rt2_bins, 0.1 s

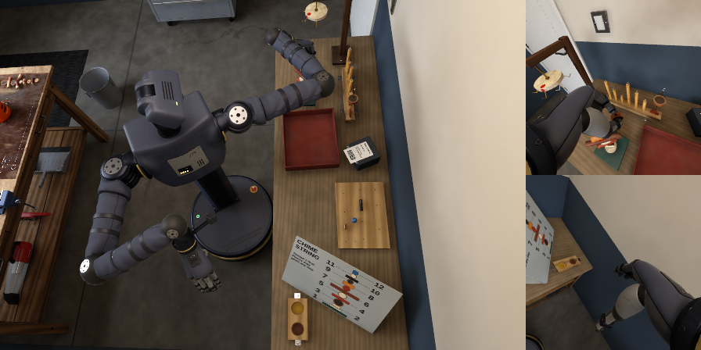R 496 -74 1263, 0 0 -100, 100 0 0, 96, tips 15 -12 123, 21 106 124, 4 106 125, -13 107 122, -28 104 102. L -162 642 1116, 41 13 -90, 31 -95 0, 0, tips 17 -37 124, 17 -56 125, 6 -45 63, -10 -43 56, -22 -42 51. Camera 783 125 2424, -39 7 -92, 43 90 -12

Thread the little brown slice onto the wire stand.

0 128 128 128 128 128 128 0 128 128 128 128 128 128 128 128 128 128 128 128 128 128 128 114 126 128 128 128 128 255 128 128 128 128 128 128 128 128 128 128 128 128 128 128 128
